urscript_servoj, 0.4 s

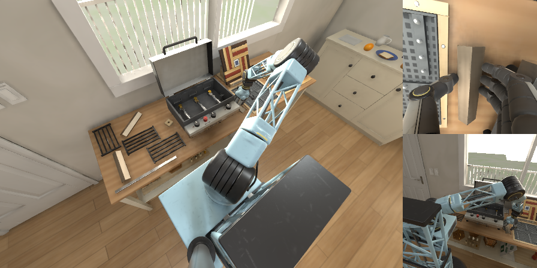R joints 74 67 30 82 -38 44 -122, 501 -614 26, 1 6 -100, -2 100 6, 48, tips 0 -38 176, 30 34 178, 0 34 178, -30 33 178. Torso joints 598. Base. Camera -5 161 955, 42 -32 -85, -60 -80 0
servoj([1.2936, 1.1707, 0.5260, 1.4268, -0.6605, 0.7649, -2.1312])
rq_move(175)
set_thumb([0.000, -0.038, 0.176])
set_index([0.030, 0.034, 0.178])
set_middle([0.000, 0.034, 0.178])
set_ring([-0.030, 0.033, 0.178])
set_torso([0.598])
set_base([0.000, 0.000, 0.0000])

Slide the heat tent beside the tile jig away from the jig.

servoj([1.3432, 1.1305, 0.5056, 1.5278, -0.6863, 0.7004, -2.0840])
rq_move(200)
set_thumb([0.000, -0.032, 0.175])
set_index([0.030, 0.033, 0.178])
set_middle([0.000, 0.032, 0.177])
set_ring([-0.030, 0.030, 0.177])
